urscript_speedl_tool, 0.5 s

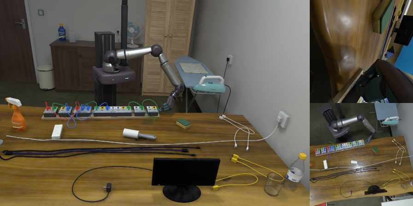R 109 856 1650, -83 55 -3, 20 26 -94, 0, tips 14 38 124, 18 48 125, 6 43 69, -10 41 61, -22 40 55. Base. Camera 1647, 3 43 90, 100 -7 0

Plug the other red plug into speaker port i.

speedl(in_tool([-0.024, 0.010, 0.049, 0.00, 0.00, 0.00]), a=5)
rq_move(254)
set_thumb([0.001, 0.009, -0.003])
set_index([0.003, -0.011, -0.004])
set_middle([0.000, 0.000, 0.000])
set_ring([0.000, 0.000, 0.000])
set_little([0.000, 0.000, 0.000])
set_base([0.000, 0.001, 0.002])
